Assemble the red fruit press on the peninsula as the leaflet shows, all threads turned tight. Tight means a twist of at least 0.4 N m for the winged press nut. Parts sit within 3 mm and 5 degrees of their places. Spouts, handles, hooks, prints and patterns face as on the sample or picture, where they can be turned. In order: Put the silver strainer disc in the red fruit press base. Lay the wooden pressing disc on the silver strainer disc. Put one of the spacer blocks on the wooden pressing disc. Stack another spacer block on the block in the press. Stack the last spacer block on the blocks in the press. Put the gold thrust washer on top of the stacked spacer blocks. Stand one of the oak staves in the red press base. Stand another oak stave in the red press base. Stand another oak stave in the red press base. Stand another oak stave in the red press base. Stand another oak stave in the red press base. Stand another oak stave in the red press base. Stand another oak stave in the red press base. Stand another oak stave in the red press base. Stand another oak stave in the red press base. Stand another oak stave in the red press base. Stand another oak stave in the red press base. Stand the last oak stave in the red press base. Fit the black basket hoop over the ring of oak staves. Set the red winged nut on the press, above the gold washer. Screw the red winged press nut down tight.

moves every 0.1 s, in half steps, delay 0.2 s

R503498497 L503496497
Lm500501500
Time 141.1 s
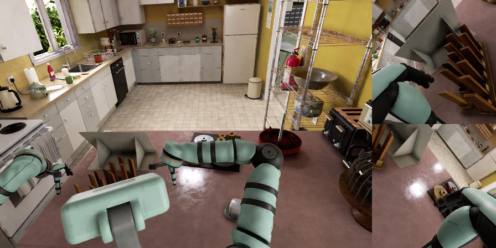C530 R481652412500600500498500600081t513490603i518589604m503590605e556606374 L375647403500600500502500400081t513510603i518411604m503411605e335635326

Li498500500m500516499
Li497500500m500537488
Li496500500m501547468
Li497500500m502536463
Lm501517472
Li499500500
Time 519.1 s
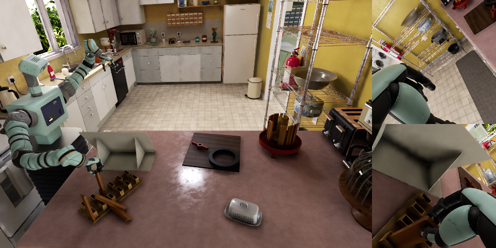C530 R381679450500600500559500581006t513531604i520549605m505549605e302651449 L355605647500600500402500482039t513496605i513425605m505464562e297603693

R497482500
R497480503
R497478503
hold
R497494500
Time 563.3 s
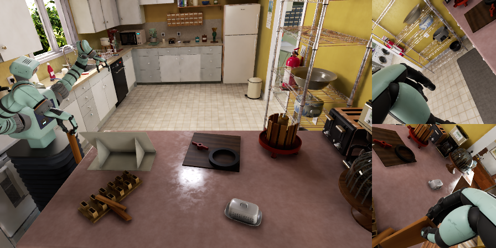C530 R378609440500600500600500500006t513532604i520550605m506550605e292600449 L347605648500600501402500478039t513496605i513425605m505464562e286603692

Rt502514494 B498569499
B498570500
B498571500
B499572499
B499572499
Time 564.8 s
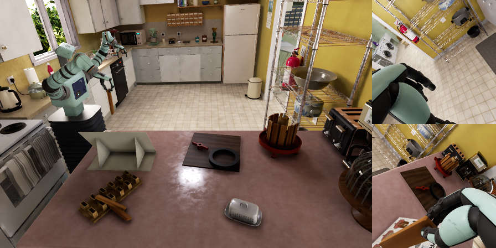C530 R384609551500600499600500499006t513531604i520549605m506549604e297600559 L353605758500600500402500478039t513496605i513425605m505464562e293603802

B499538499
B499533499
B499526500
B499520500
B499514500
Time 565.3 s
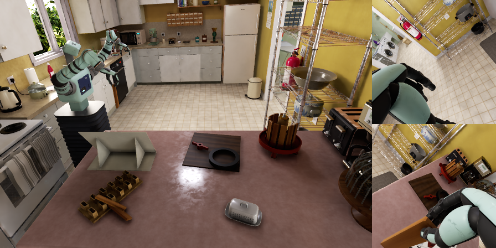C530 R384608571500600499600500499006t513531604i519549605m506549604e298600579 L354605778500600500402500479039t513496605i513425605m505464562e294603822

B500508500
hold
B503500500
B507500500
B511500500
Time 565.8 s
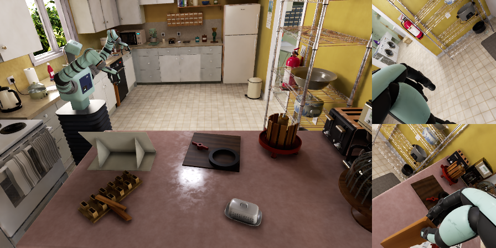C530 R385609574500600500600500499006t513531604i519549605m506549604e299600583 L354605782500600501402500479039t513496605i513425605m505464562e295603826

B515499500
B519499500
B523500501
B527500501
B531500500
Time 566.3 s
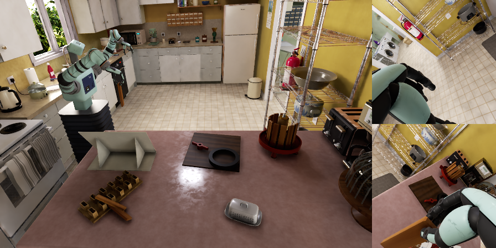C530 R394609573500600500600500499006t513531604i519549605m506549604e308600582 L363605781500600501402500478039t513496605i513425605m505464562e304603825

B534500501
B539500502
B542500501
B545498499
B548497499
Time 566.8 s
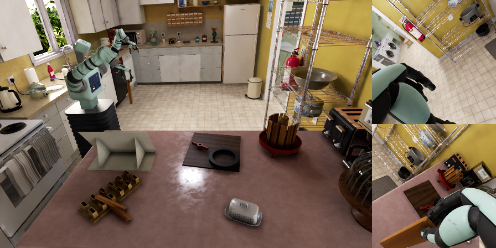C530 R410607574501600499600499499006t513531604i519549605m506549604e331600583 L379604781501600500402501478039t513496605i513425605m505464562e326603822

B550498500
R510494507 B552499500
B554500500
B556500501
B559499501
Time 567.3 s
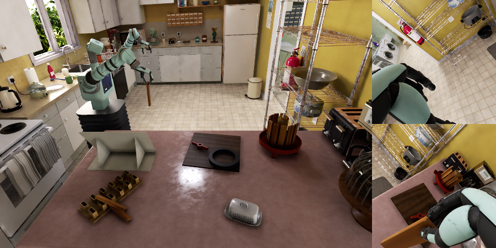C530 R442608570500600499600500499006t513531604i519549605m506549604e360600580 L410605777500600500402500478039t513496605i513425605m505464562e355604820

R512506486 B562499501
B564499501
B566499501
B567499501
B568500501
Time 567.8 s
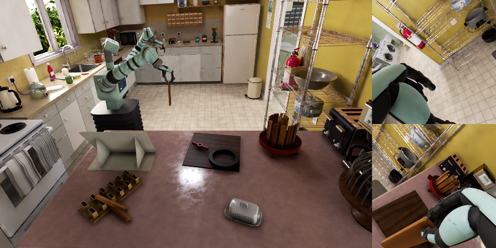C530 R477609567500600500600500500006t513531604i519549605m506549604e396600578 L445605774500600501403500478039t513496605i513425605m505464562e389603816

B570500502
B570497502
R476498490 B569497501
B568498500
R488496508 B569499501
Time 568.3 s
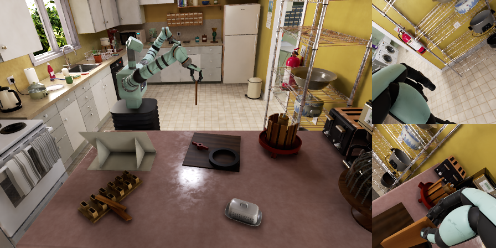C530 R518609564500600500600500500006t513531604i519549605m506549604e429600572 L484605771500600501403500477039t513496605i513425605m505464562e424603815

B569499501
B569500501
B568500501
B567499501
B566499501
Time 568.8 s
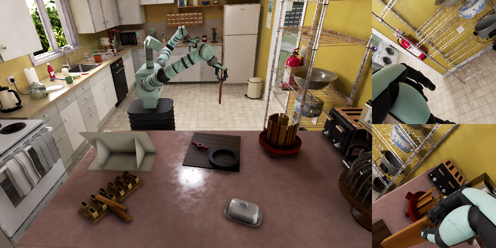C530 R556608563500600499600500501006t513531604i519549605m506549604e468600569 L522605770500600500403500477039t513496605i513425605m505464562e461603812

B565499501
B563499501
B561499501
B559499501
B557499501
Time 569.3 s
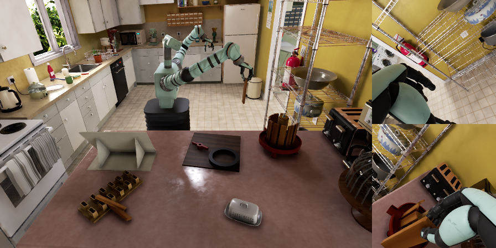C530 R591608560500600500600500501006t513531604i519549605m506549604e503600566 L557605767500600500403500477039t513496605i513425605m505464562e496603809

B554499500
B552499500
B549499501
B546499501
B542499501
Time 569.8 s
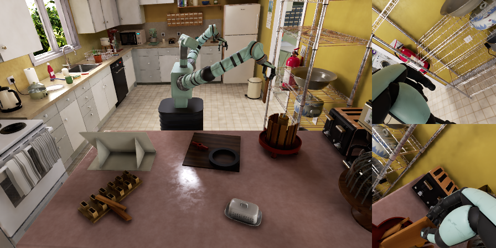C530 R621608558500600500600500501006t513531604i519549605m506549604e533600564 L586605765500600501403500476039t513496605i513425605m505464562e526603807

B539499501
B536499500
B533499500
B529499501
B525500501
